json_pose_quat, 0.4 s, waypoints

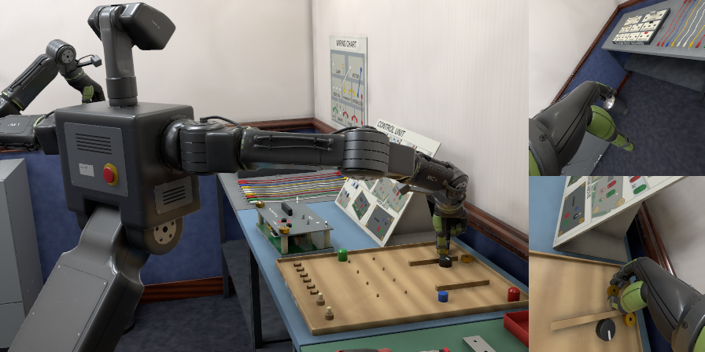R 520 -526 24, -2 -1 -100, 95 32 -2, 18, tips 15 29 124, 24 62 126, 6 62 125, -10 40 65, -21 39 58. L 299 500 322, 0 0 -100, -94 -35 1, 96, tips 15 12 123, 21 -106 124, 4 -106 125, -13 -107 122, -28 -104 102. Base. Camera -821 -1066 579, 75 61 -25, 62 -78 -5
{"right": {"position": [0.520, -0.526, 0.024], "rotation": [0.006, -0.581, -0.814, 0.008], "gripper": 0.018, "thumb": [0.015, 0.029, 0.124], "index": [0.024, 0.062, 0.126], "middle": [0.006, 0.062, 0.125], "ring": [-0.010, 0.040, 0.065], "little": [-0.021, 0.039, 0.058]}, "left": {"position": [0.299, 0.500, 0.322], "rotation": [0.002, 0.820, -0.572, -0.001], "gripper": 0.096, "thumb": [0.015, 0.012, 0.123], "index": [0.021, -0.106, 0.124], "middle": [0.004, -0.106, 0.125], "ring": [-0.013, -0.107, 0.122], "little": [-0.028, -0.104, 0.102]}, "base": [0.000, 0.000, 0.000]}

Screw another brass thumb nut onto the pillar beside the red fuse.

{"right": {"gripper": 0.002, "thumb": [0.017, 0.041, 0.121], "index": [0.023, 0.054, 0.123], "middle": [0.006, 0.057, 0.123], "ring": [-0.010, 0.040, 0.061], "little": [-0.021, 0.040, 0.055]}, "left": {"rotation": [0.003, 0.820, -0.572, -0.001]}}
